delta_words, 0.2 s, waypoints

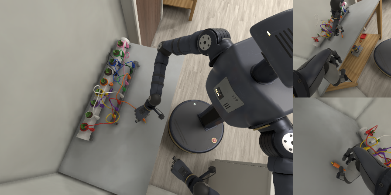R -82 1070 225, 0 100 0, -85 0 -53, 11, tips 17 28 106, 18 66 108, 6 44 74, -10 40 66, -22 39 59. L 128 968 -61, 0 100 0, 67 0 -74, 11, tips 17 -28 107, 18 -65 108, 6 -43 74, -10 -40 66, -21 -39 60. Base. Camera 1106, -5 94 33, 100 5 0

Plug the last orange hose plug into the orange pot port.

R right 1 down 20 away 4 ccw 1 open 1t500500500i500500500m500500500r500500500l501500500 L right 0 open 1t500500500m500500499r500500500l501500499 B500500500
